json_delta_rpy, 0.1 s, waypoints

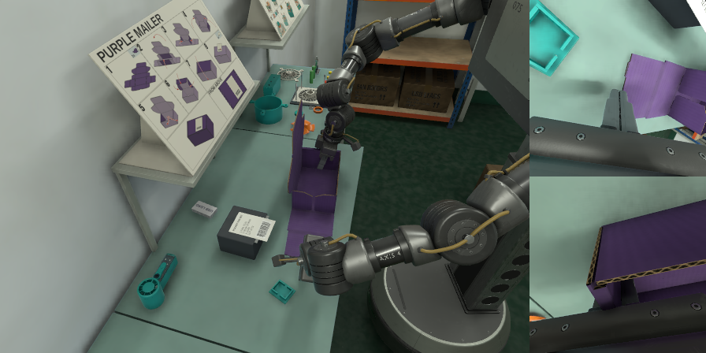R 527 -172 20, 23 -5 -97, 20 98 0, 9. L 608 235 31, 7 -52 -85, -17 -85 50, 0. Base. Camera 670 771 841, 5 -73 -68, -100 -1 -5

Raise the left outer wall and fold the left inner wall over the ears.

{"right": {"position": {"x": 0.7, "y": -1.4, "z": -8.3}, "rotation": {"roll": -0.3, "pitch": -1.0, "yaw": 0.0}}, "left": {"position": {"x": 1.7, "y": -0.2, "z": -0.5}, "rotation": {"roll": 0.0, "pitch": -0.4, "yaw": -0.6}, "grip": 0.05}}
